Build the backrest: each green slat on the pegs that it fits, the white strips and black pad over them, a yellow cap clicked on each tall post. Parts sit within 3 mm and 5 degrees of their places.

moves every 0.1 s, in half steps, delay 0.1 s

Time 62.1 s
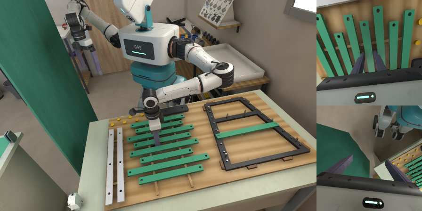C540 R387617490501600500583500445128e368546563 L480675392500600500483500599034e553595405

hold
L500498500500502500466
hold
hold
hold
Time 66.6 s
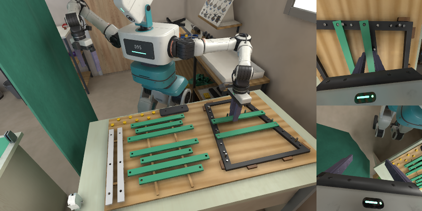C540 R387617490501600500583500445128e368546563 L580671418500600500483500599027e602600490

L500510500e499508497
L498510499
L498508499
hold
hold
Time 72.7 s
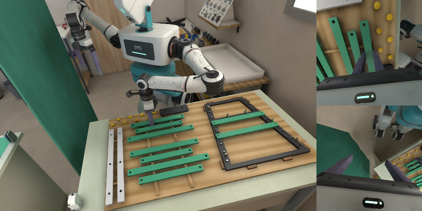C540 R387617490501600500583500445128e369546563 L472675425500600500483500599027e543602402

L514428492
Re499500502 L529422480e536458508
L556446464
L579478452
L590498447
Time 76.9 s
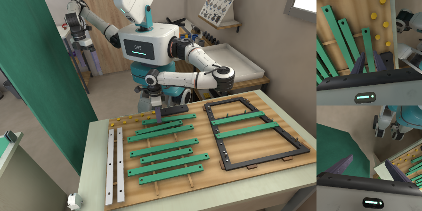C540 R387617490501600500583500445128e368546563 L483672427501600500492500600034e554601405

hold
L500504500
L500500500
L500500500499500497466
hold
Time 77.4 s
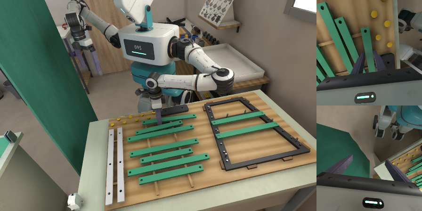C540 R387617490501600500583500445128e368546563 L483676427501600500492500600034e554602405

L500500500500500500500
hold
hold
hold
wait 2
L500478500
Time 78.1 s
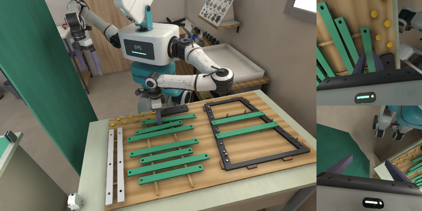C540 R387617490501600500583500445128e368546563 L483676427502600500492500600027e553602405

L501452498
L508428493
L523420483
L547442464500498500500
L570474447
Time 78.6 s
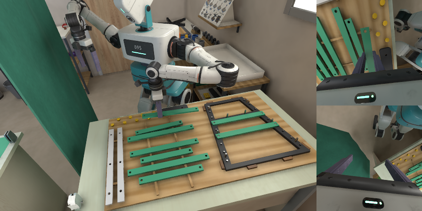C540 R387617490501600500583500445128e368546563 L486660425501600500492500600027e557597406

L585494444500496500500
L593500450
L597500460
L599500469499498497500
L600500479499496497500
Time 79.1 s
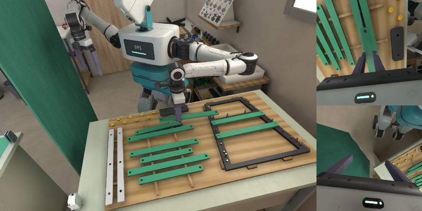C540 R387617490501600500583500445128e368546563 L511658412500600500490500599027e582596424

L602500487e565502594
Re502502501 L604500497500498500500e556508601
L603500504500496500500e548506604
L604500502e534504601
L606500498501498498500e525506591
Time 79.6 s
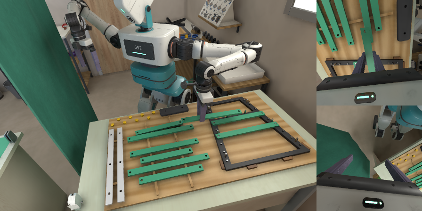C540 R387617490501600500583500445128e369546563 L539659410499600500487500599027e599597451

L604500493501498498500e517504578
L602500489e510502565
L599500486499498497500e507502554
L593504484498496499500e502498538
L570514488e500500525
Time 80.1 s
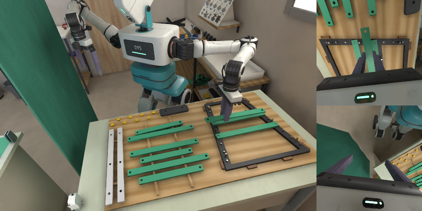C540 R387617490501600500583500445128e369546563 L567659408499600500485500599027e603598472

L543524492e500502513
L521530495e499500502
L508534498501500498500
L502536501
L500530500
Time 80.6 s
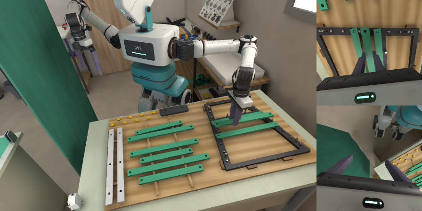C540 R387617490501600500583500445128e369547563 L576667406500600500484500599027e603598476

L498518499
hold
hold
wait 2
L501502503
L501504503
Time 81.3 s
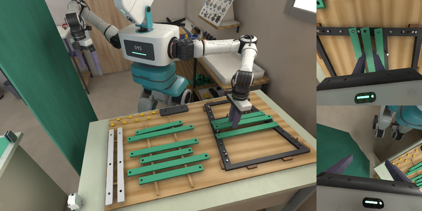C540 R387617490501600500583500445128e369547563 L575670406500600500484500599027e603598475

L500508500
L500510500
L500510500
Re500498500 L500510500e500508500
L500510500
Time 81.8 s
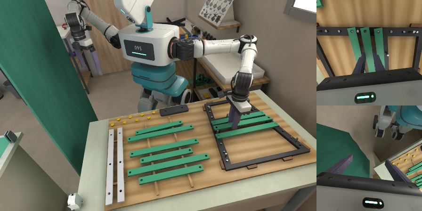C540 R387617490501600500583500445128e369547563 L575672406500600500484500599027e603597476

L500508500
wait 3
L498500499499500502510
L498500499499500502507
hold
hold
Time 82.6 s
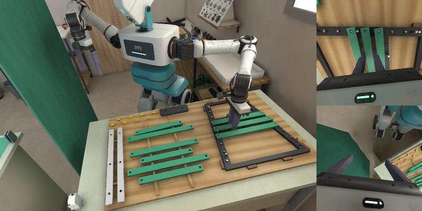C540 R387617490501600500583500445128e369546563 L575674406501600500484500599027e603598475

hold
hold
L500488500
L500466500
L489444499
